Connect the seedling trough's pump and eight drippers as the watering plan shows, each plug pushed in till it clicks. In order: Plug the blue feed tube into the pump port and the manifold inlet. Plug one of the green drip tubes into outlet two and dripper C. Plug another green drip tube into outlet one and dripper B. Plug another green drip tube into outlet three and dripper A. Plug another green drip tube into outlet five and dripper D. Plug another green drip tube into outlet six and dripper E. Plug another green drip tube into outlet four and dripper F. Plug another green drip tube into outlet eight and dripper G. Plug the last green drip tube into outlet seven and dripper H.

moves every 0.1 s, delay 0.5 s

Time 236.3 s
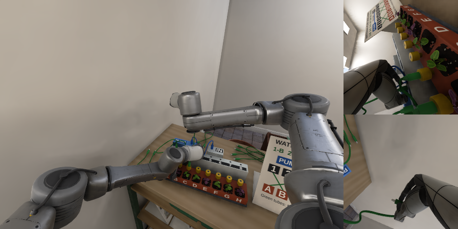C528 R515572420549544575417498555000t518539622i519560623m507549567r489547560e597546348 L527627396504549587400504502016t515472634i516426635m507453579r489456570e433578304 E472528

Rt496514494 L497467459499499500500
Rt496514494 L498466457498498500500
Rt496514494 L498467455497495500500
Rt496515494 L498467454495492500500
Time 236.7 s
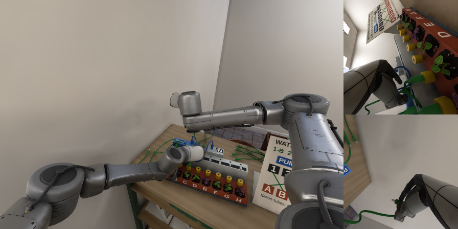C528 R515572420549544575417498555000t518539622i519561623m507549567r489547560e597546348 L527623393504549587400504502017t515471634i516424635m506453581r489456571e430573304 E472528

Rt496515494 L497467455492489500500
Rt496514493 L496465456491487500500e512441494
Rt496514493 L494464457490486501500e514438490
Rt496514493 L493463457489486501500e514439486
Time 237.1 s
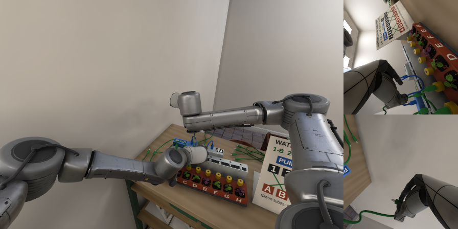C528 R515572420549544575417498555000t518539622i519561623m507549567r489547560e597546348 L526611377503550587400505501014t515471634i516427636m506454580r489456571e423554306 E472528

Rt496514494 L492462459488486501500e513440482
Rt496514494 L492460461488486501500e512441478
Rt496514494 L491460463488487501500e509444474
Rt496515493 L491462466489488501500e506449472
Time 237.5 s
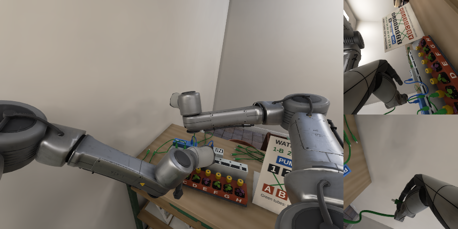C528 R515572420549544575417498555000t518539622i519561623m507549567r489547560e597546348 L524598359492558581401505487014t515471634i516427636m506454580r489456571e424532305 E472528

Rt496515493 L491465471490489500500e504456473
Rt496514493 L492468477492490499500e502464475
Rt496514494 L494473484494492499500
Rt496514494 L496479490496494499500
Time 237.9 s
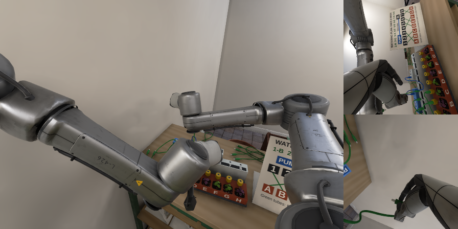C528 R515572420549544575417498555000t518539622i519561623m507549567r489547560e597546349 L520584343478569568405501468014t515471634i516427636m506454580r489456571e428508298 E472528

Rt496515494 L498487495
Rt496515493 L499495498499499500500
Rt496514493
Rt496514493
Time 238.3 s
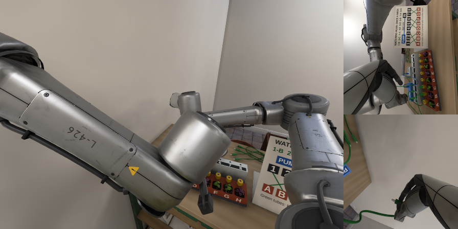C528 R515572420549544575417498555000t518539622i519561623m507549567r489547560e597546349 L516570331469578554411496454014t515471634i516427636m506454580r489456571e429490287 E472528

R498500497t496514493
R495507491t496515494
R490516484499501500500t496515494
R485526476498501500500t496515494
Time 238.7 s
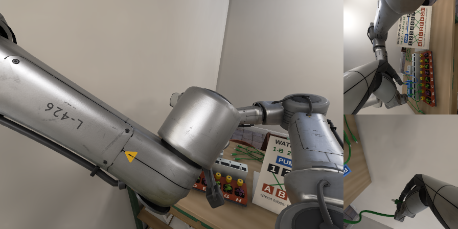C528 R515572420549544575417498555000t518539622i519561623m507549567r489547560e597546349 L515565328467580549414495450014t515471634i516427636m506454580r489456571e429485283 E472528

R480532470t496515493
R478536467499500500500t496514493
R477538465t496517492i502487493e480528510
R477538463500500500500t497520490i503484491e476529510
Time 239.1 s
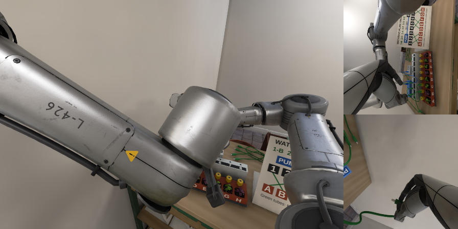C528 R515573419549544575417498555000t518539622i519561623m507549567r489547560e596547349 L515565328467580549414495450014t515471634i516427636m506454580r489456571e429485283 E472528

R477537462501500500500t498523489i504481490e473532509 L500499498
R476536461t498526487i504479487
R477535460501500500500t499528485i505477485
R478534459501500499500t499530484i505476484
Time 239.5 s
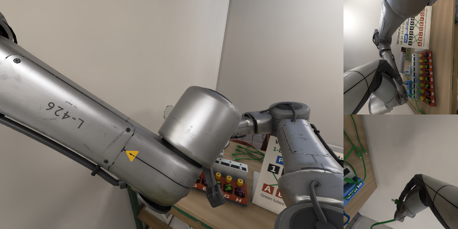C528 R507586408549546574417499555000t518539622i519561623m507549567r489547560e591555353 L515565328467580549414495450014t515471634i516427636m506454580r489456571e429485283 E472528

R482533461501500499500t499529484
R491533474t499529484e481527497
R501532490t499529484e497518495
R510525509t499529484e512505495
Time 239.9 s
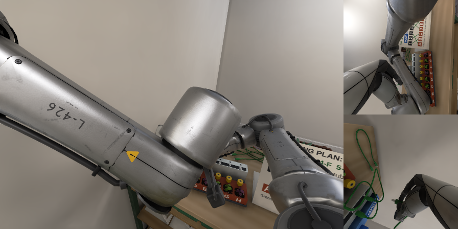C528 R498602393548545575417498555000t518539622i519560623m507549567r489547560e580569356 L515565328467580549414495450014t515471634i516427636m506454580r489456571e430485283 E472528

R515518520500500500500t499529484e519495496
R515511521t498527485i504478486e519494496
R511507516t499529484i505475484e515495497
R506503508t498527485i504478486
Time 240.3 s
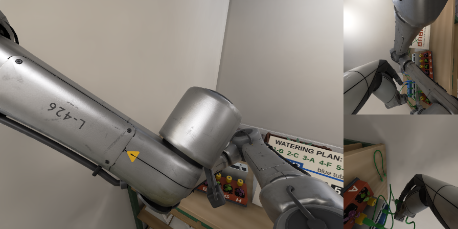C528 R492616379548544576416498555000t518539622i519560623m507549567r489547560e569583356 L516565328467580549414495450014t515471634i516427636m506454580r489456571e430485283 E472528

Rt497522489i503483490m500500499r500500499
Rt502517494i503485492
Rt501514495i502487494
Rt501514494
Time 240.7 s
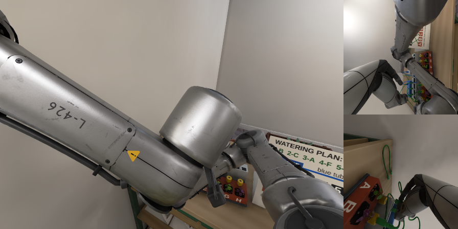C528 R496625385549544575417498555000t518540622i520560623m507549567r489547560e575583354 L516565328467580549413495450014t515471634i516427636m506454580r489456571e430485283 E472528

R500500498501500500500t502515494i503487493m500500501r500500501
R500501498504500499500t502515494
R499503498507500497500t501515494
R499504498509500497500t502515494i501486493
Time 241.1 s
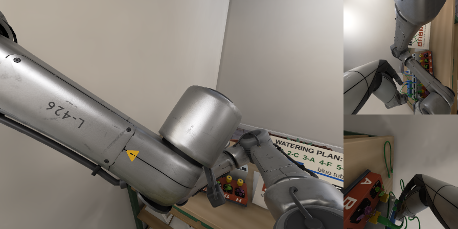C528 R498626388549544575417498555000t518539622i519560623m507549566r489547559e577583354 L515565328467580549413495450014t515471634i516427636m506454580r489456571e430484283 E472528

R499504498509500497500t501515494
R499503499506500498500t501515494
R499504499t501515494
R500504498t502515493
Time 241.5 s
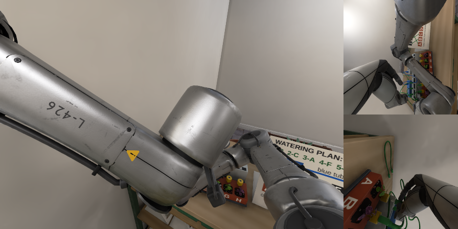C528 R498626388549542576417497555000t518540623i521561624m507549567r489547560e577583354 L515565328467580549413495450014t515471634i516427636m506454580r489456571e430484283 E472528

R500504498t502515493
R500504499t502515493
R500505499t502518492i501484490
Rt502521490i501481488
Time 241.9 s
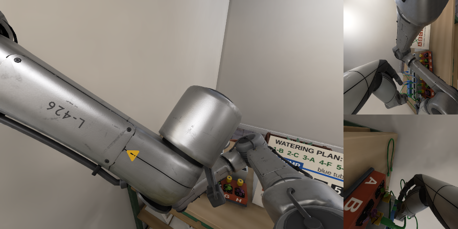C528 R498627388550532580416494555000t518540623i522560624m507549567r489547560e574587353 L515565328467580549414495450014t515471634i516427636m506454580r489456571e430484283 E472528

Rt503524488i503479486
Rt503527486i505476484
Rt503530485i505474482
Rt504531484i506473481
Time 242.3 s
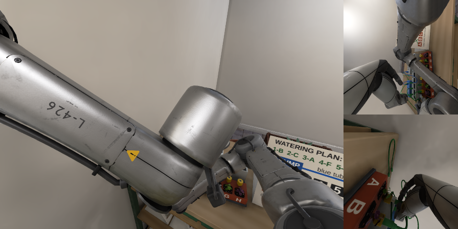C528 R498629388550531581416494554000t518539623i522560624m507549567r489547560e574588354 L515565328467580549413495450014t515471634i516427636m506454580r489456571e430485283 E472528

Rt504531484
R501501500t504531483
R501499500t503531483
R500497500t503531483
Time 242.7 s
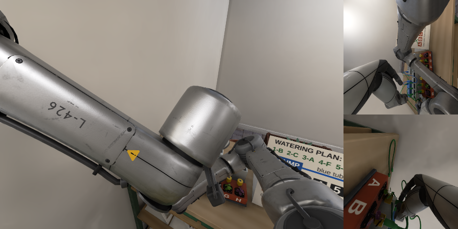C528 R498629388550531581416494554000t518539622i520560623m507549567r489547560e574588354 L515565328467580549414495450014t515471634i516427636m506454580r489456571e430485283 E472528

R500495500t503531483
Rt503528485i506475483
Rt502523489i505480487m500500499r500500499
Rt501518492i503485491
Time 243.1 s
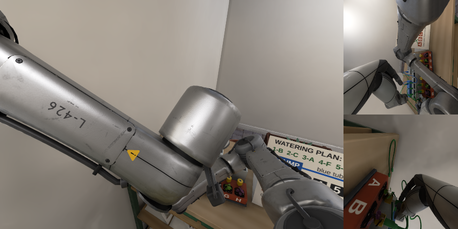C528 R498629388550531581416494554000t518539623i519560623m507549567r489547560e574588354 L515565328467580549413495450014t515471634i516427636m506454580r489456571e430485283 E472528

Rt500515494i503487493
Rt500515494
Rt500515494m500500501r500500501
Rt500515493
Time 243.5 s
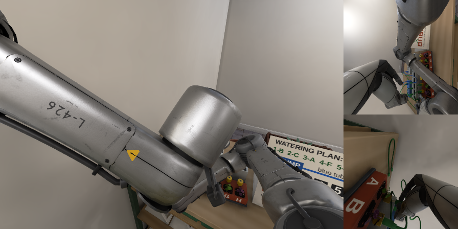C528 R498628388550532580416494554000t518539623i519560623m507549567r489547560e574587353 L515565328467580549413495450014t515471634i516427636m506454580r489456571e430484283 E472528

R499500498t500515493
Rt500515493
Rt500515493
Rt500515493
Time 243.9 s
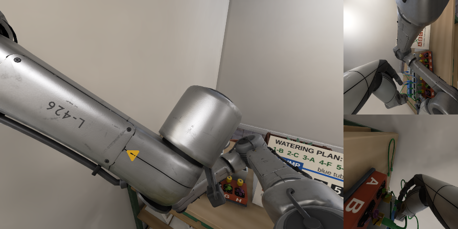C528 R498628388550532580416494554000t518539623i522560624m507549566r489547559e574588353 L515565328467580549413495450014t515471634i516427636m506454580r489456571e430484283 E472528

Rt500515493
R500497499500500502500t500515493
R501494499500500504500t500515493e503494501
R501493499500500506500t500515493
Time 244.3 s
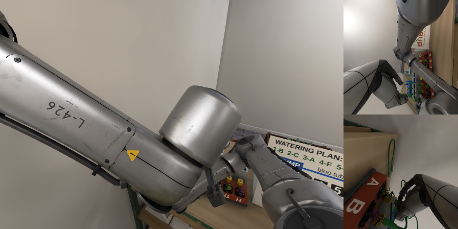C528 R498628387550532580416494554000t518539623i522560624m507549567r489547560e574588353 L515565328467580549413495450014t515471634i516427636m506454580r489456571e430484283 E472528

R500495499501500507500t500515493
R500498499501500507500t500515493
R501499499501500506500t500515493
R501500499500500504500t500515493
R500502499500500502500t501515493
R499503499t501515493
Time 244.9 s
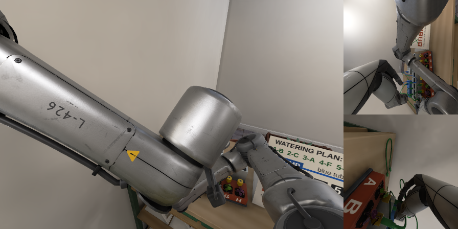C528 R498627387549534580417490554000t518539623i522560624m507549567r489547560e575586353 L515565328467580549414495450014t515471634i516427636m506454580r489456571e430485283 E472528

R499504498t501515493
R500504498t501515493
R500504498t501515493
R500503499t501517493i500486492
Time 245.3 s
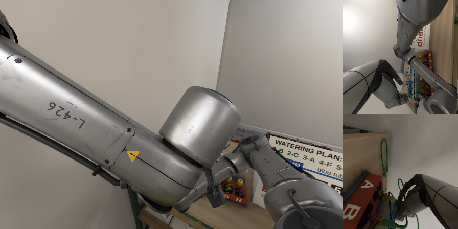C528 R498627388546538581418483554000t518539623i522560624m507549567r489547560e577587352 L515565328467580549413495450014t515471634i516427636m506454580r489456571e430485283 E472528

Rt501520491i500483490
Rt502523489i500480488
Rt503526487i499478486
Rt503530484i503475482
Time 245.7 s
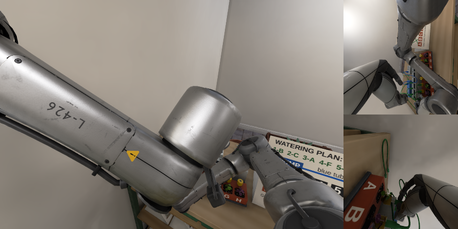C528 R498629388545538581418482554000t518539623i522560624m507549567r489547560e577588352 L515565328467580549413495450014t515471634i516427636m506454580r489456571e430485283 E472528

Rt504531482i506473480
Rt504531482
R499502500t504531483 L499499499
R498504500t504531483i506474481
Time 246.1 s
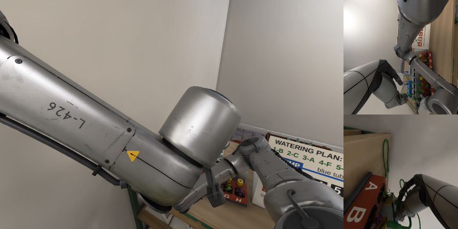C528 R498630388545538581418482554000t518539623i521560624m507549567r489547560e577589352 L515565328467580549414495450014t515471634i516427636m506454580r489456571e430485283 E472528

R498505500t503531483
R498507500t503531483
R498509500t503531483
R498509500t504531483
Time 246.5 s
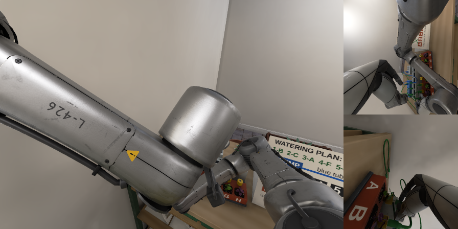C528 R498630388545538581418483554000t518539623i519560624m507549567r489547560e577589352 L515565328467580549414495450014t515471634i516427636m506454580r489456571e429485283 E472528

Rt504531484
Rt504531484
Rt504531484
Rt504531483
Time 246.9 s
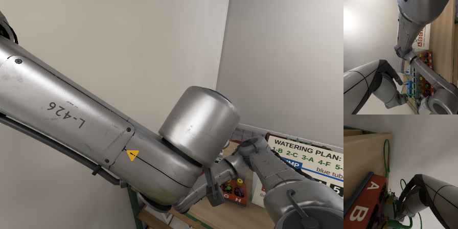C528 R498630388546538581418482554000t518539623i519559623m507549567r489547560e576590352 L515565329467580549414495450014t515471634i516427636m506454580r489456571e429485284 E472528

R499507501t504532483
R500507501t504532483
R501507501t504532483
R499507501t504531483
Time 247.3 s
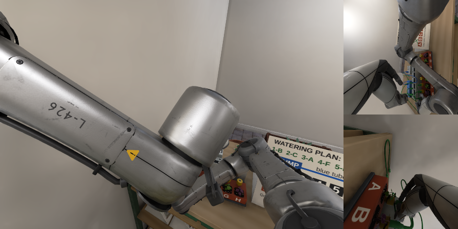C528 R498631388546537581418482554000t518539623i519559623m507549567r489547560e576590352 L515565329467580549414495450014t515471634i516427636m506454580r489456571e429485284 E472528

R498507500t504531484
R498508499t504532484
R499508498t504532484
R501508498t504532483
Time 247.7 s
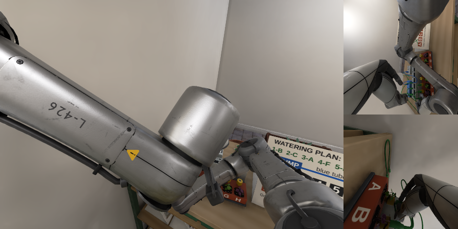C528 R498631388545538581418482554000t518539623i519559623m507549567r489547560e576590352 L515565329467580549413495450014t515471634i516427636m506454580r489456571e429485284 E472528

R502507499t504531483
R501507500t504531483
R500507500t504531484
Rt504531484
Rt504531484
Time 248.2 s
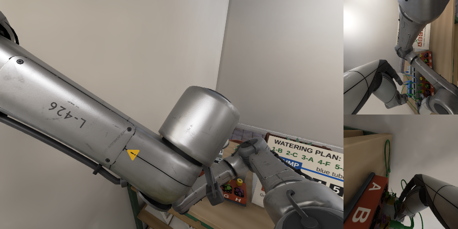C528 R498631388545538581418482554000t518539623i519559623m507549567r489547560e576590352 L515565329467580549414495450014t515471634i516427636m506454580r489456571e429485284 E472528

Rt504531484
R500507500t504531484
Rt504531484
R500505500t504531484
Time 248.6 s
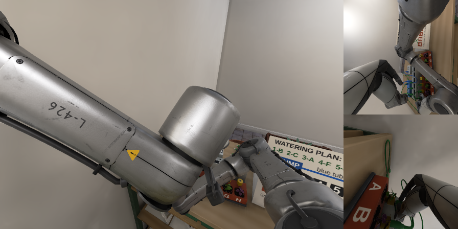C528 R498631388545538581418482554000t518539623i519560623m507549567r489547560e577590352 L515565329467580549413495450014t515471634i516427636m506454580r489456571e430485284 E472528

R500503500t504531484
R500501500t504531484
R500500500t504531484
Rt504531484
R500500500t504531484
Rt504531483
Rt504531483
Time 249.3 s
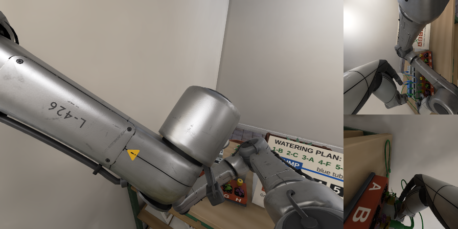C528 R498631388545538581418482554000t518539623i519559623m507549567r489547560e577590352 L515565329467580549414495450014t515471634i516427636m506454580r489456571e429485284 E472528

Rt504531484
Rt504531484
Rt504531484
R500500500500500499500t504531483e497497502
R499500500500500497500t504531483
R499500500500500496500t504531484
R499501500500500496500t504531484
R498501500500501497500t504531484
R498501500500501497500t504531483
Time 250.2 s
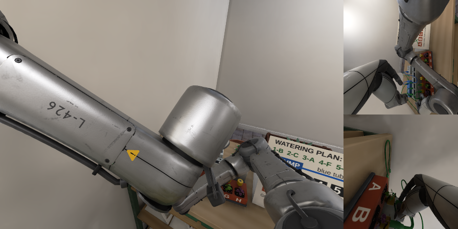C528 R498631387545538581418483554000t518539623i519559623m507549567r489547560e577590351 L515565328467580549413495450014t515471634i516427636m506454580r489456571e430485283 E472528

R498501500500500496500t504531483
R498501500500500496500t504531483
Rt504531483
Rt504531483
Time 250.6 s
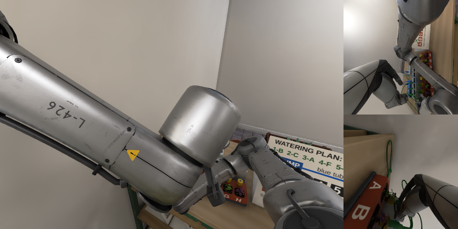C528 R498631387547536581417487554000t518539623i519559623m507549567r489547560e576589352 L515565328467580549413495450014t515471634i516427636m506454580r489456571e430485283 E472528

Rt504531483
Rt504531483
Rt504531483
Rt504531483
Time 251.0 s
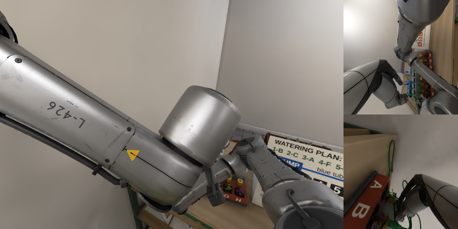C528 R497631388549534580417491555000t518539623i519559623m507549567r489547560e574589353 L515565328467580549414495450014t515471634i516427636m506454580r489456571e429485283 E472528

R499501500t504531483
R499502500t504531483
R499504500t504531483
R500505500t504531483
R500507501t504531483
R499508501t504531483
R499507501t504531484
Rt504532483
Rt504531484
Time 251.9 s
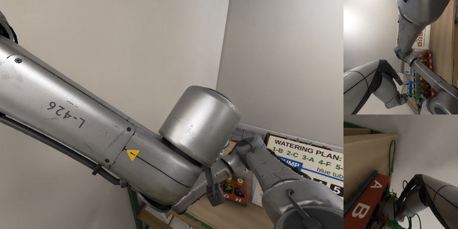C528 R497631388550533580417492555000t518539623i519559623m507549567r489547560e574589353 L515565329467580549414495450014t515471634i516427636m506454580r489456571e429485283 E472528

Rt504531484
Rt504531484
Rt502523490i504481488
R500504500t500507498i501494497
